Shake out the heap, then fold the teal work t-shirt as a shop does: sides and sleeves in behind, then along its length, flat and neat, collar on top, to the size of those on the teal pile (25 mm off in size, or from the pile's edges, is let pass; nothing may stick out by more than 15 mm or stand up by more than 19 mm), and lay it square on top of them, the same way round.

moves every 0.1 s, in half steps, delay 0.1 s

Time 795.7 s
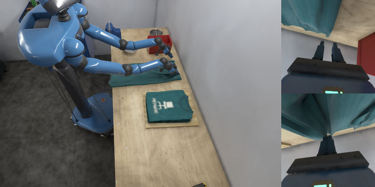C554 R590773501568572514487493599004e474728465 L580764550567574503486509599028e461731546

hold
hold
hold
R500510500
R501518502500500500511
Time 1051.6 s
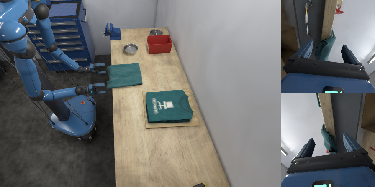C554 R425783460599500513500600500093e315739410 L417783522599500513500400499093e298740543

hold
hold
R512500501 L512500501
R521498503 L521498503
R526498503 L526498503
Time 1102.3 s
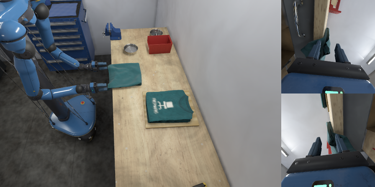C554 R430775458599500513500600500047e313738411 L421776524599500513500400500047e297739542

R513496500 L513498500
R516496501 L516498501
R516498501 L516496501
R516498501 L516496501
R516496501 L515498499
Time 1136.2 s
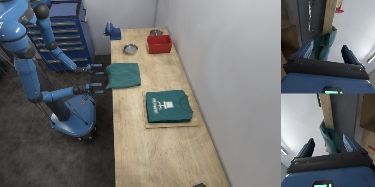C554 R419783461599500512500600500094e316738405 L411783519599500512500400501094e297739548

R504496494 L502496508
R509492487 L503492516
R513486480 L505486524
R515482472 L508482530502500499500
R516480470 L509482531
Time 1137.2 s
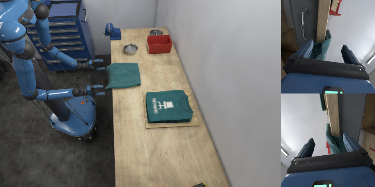C554 R424777452599500514500600500094e306736410 L414777529599500512500400500094e290737543

hold
hold
R501498506500502500488 L502506495499498498488
R502496513500502500475 L505510491499498498475
R501496515 L506512490
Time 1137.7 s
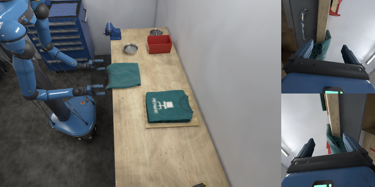C554 R424777452599500513500600500094e306736410 L414778529599499513499400500094e290737543

R501498515500500500463 L506514490500500500463
R501498515 L506512490
R501498515 L506512490
R505496511 L511508495
R511498504 L518502500
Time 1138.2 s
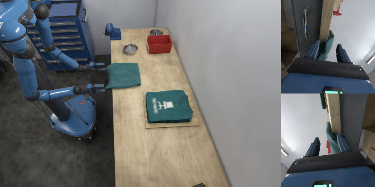C554 R425776456599500513500600500057e310737408 L416781526599499513499400500057e295739543

R513498500 L521498503
R512500501 L521498503
R512500503 L521498503
R512500503 L521498503
R512500501 L521500501
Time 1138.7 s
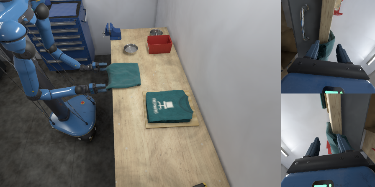C554 R428776457599500513500600500057e311738410 L422781527599499513499400500057e298740540

R510498502 L519498502
R507494501 L512490501
R504490500 L504482500
R503486501 L500478500
R500486500 L500478500
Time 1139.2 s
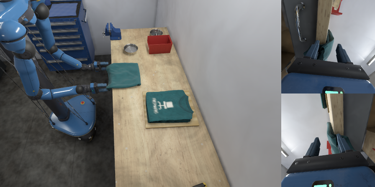C554 R431774457599500513500600500057e312738412 L426778527599499513499400500057e300741539

R500486500 L502478499
R503488501 L502478499
R507486501 L501478497
R510486502 L501478497
R511486504 L501478497
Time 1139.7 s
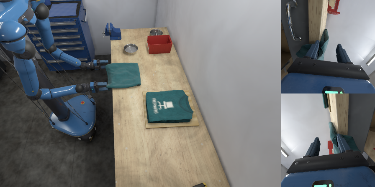C554 R432771457599500513500600500057e311738412 L426773527599499513499400500057e298740540

R511486504 L501478497
R510486502 L502480499
R507488501 L502484499
R505488502 L503486501
R504488503 L502488499
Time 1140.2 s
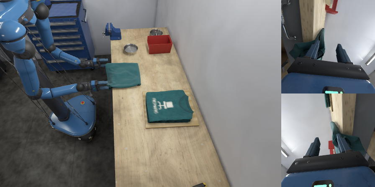C554 R434767458599500513500600500057e312738412 L426767526599499513499400500057e296740540

L502492499
hold
hold
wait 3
R493502495 L498502501
R485504492 L498504501
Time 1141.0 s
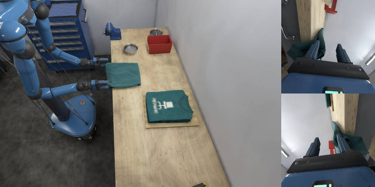C554 R434766458599500513500600500057e312738412 L427766526599499513499400500057e296740540

R480504490 L498504501
R480504492499500498500 L497504499501500502500
R482506491 L497506499
R482508491 L500506500
R488512490 L500508500
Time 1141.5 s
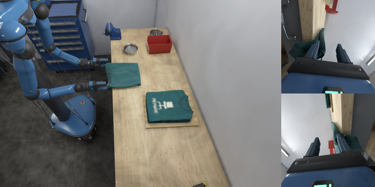C554 R430768456599500513500600500057e308737410 L426768526599500513500400500057e296739540

R496520491 L498510501
R500524491 L498510501
R500522491 L498510501
R500522491 L497510499
R503522492 L499510498
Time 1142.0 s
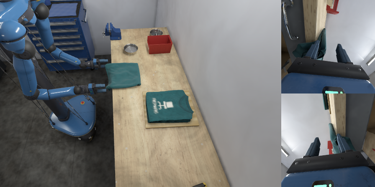C554 R428773453599499513501600500057e308737411 L426770527599500513500400500057e297740540

R513512496 L500510500
R522504500 L500508500
R528502502 L500506500
R528502507 L500506500
R517500512 L502504495
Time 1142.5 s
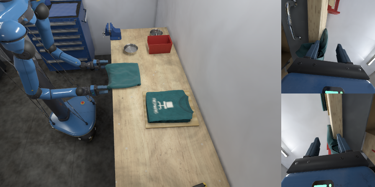C554 R433776453599499513501600500057e312739415 L426773526599500513500400500057e298740540

R503498516 L504500489
R498496519 L502498486
R499494521 L502498486
R499494521 L503500488
R499496521 L503500488
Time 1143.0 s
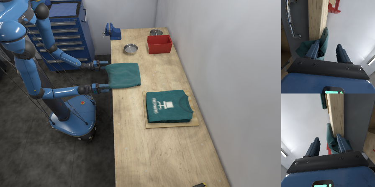C554 R434775457599499512501600500057e314739415 L426773524599500513500400500057e299740540

R499496521 L505498487
R501494520 L505498487
R501492520 L502498486
R501492520 L502498486
R501492520 L503498488
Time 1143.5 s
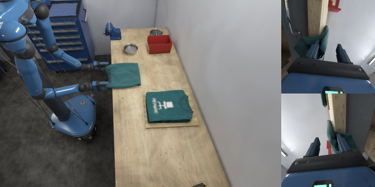C554 R434774463599500512500600500057e318740414 L427773520599500513500400500057e302741541

R501494520 L504498489
R500496513 L503498492
hold
hold
hold
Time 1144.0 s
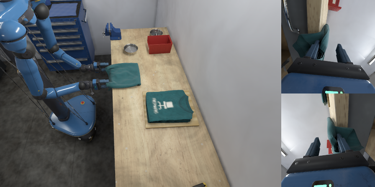C554 R434773466599500512500600500057e319740414 L428772518599500513500400500057e303741541

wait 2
R500504500500500500488 L500504500500500500488
R500508500500500500477 L500508500500500500477
R500508500 L500508500
R500508500501500502466 L500510500500502500466
R500508500 L500510500
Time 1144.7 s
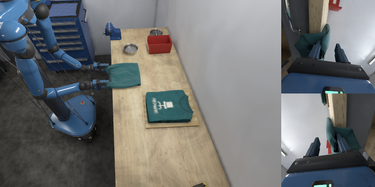C554 R434774466599500512500600500054e319740414 L428774518599500513500400500040e303741541

R500508500500500500464 L500508500500500500479
R500510500 L500508500
R500510500500500500491 L500510500500500500494
R500508500500500500494 L500510500500500500494
R500508500 L500508500
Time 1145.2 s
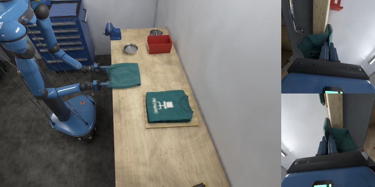C554 R434777466599500512500600500007e320741415 L428777518599500512500400500007e304741540

R500506500
hold
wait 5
R501494497 L501494502
R501486497499498503500 L499488503499500503500
R501478497 L500480504
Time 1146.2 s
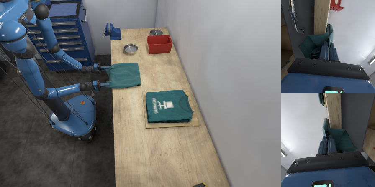C554 R435777466599500512500600500007e321741415 L428777518599500513500400500007e305741540

R501472497500500504500 L502474504499500503500
R504470498500500504500 L502470504500500504500
R503470496500500504500 L502470504500500504500
R503472496499500507500 L503474505499500507500
R505472497499500512500 L504474505499500512500
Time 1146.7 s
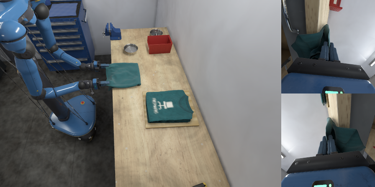C554 R435770465599504513496600500007e317740413 L428770519599504513504400501007e301741541

R506472499497500512500 L505472502499500512500
R506474499497500512500 L505474502499500512500
R506474499497500512500 L506474504498500514500
R508472498497500512500 L508472503498500514500
R508474498498500514500 L508474503499500512500
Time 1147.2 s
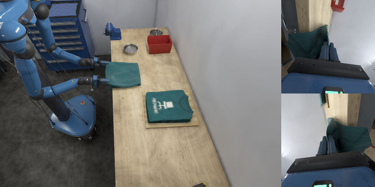C554 R437763465598516513484599498007e315739412 L430763520598516512515401502007e299740541

R509474500500500513500 L508474503499500512500
R510474502499500512500 L510474502498500514500
R512474501497500512500 L510474502498500514500
R509478500498500510500 L509478500498500510500
R507486501499500507500 L507484501499500507500
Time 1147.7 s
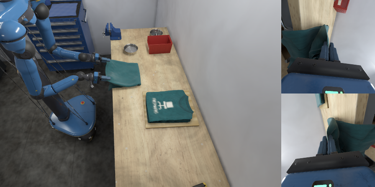C554 R439756465595528513472596496007e316740414 L432756520595528512527404504007e301741540

R503494501
R500496500
hold
hold
hold
hold
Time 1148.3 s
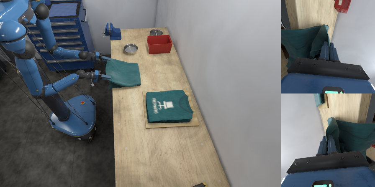C554 R440754465594531513470595496007e317740415 L433754520594531512530405504007e302741539

hold
R504490500499500503500 L504490500501500502500
R512480501500500504500 L512478501500500504500
R521468501499502507500 L520466504499500507500
R525460501499502507500 L524460504500500509500
R528458502499500507500 L528456502500500509500
